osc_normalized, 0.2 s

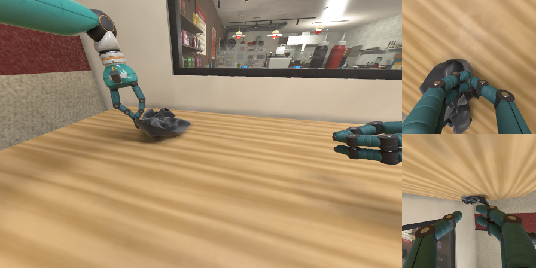R 463 -215 941, 46 78 -42, -86 51 1, 25, tips 0 -21 146, 12 21 147, -12 21 146. L 585 309 917, 1 -17 -99, -48 86 -16, 0, tips 0 10 146, 12 -6 147, -12 -6 147. Base. Head 10 28. Camera 198 16 1070, 87 15 -47, 17 -98 0

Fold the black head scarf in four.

[0.000, 0.000, 0.000, 0.000, 0.000, 0.000, 0.60, 0.000, 0.000, 0.000, 0.000, 0.000, 0.000, 0.000, 0.000, 0.000, 0.000, 0.001, 0.000, 0.000, -0.001, -0.007, 1.00, 0.000, 0.000, 0.000, 0.000, 0.000, 0.000, 0.000, 0.000, 0.000, 0.000, 0.000, 0.000, 0.000, 0.000]
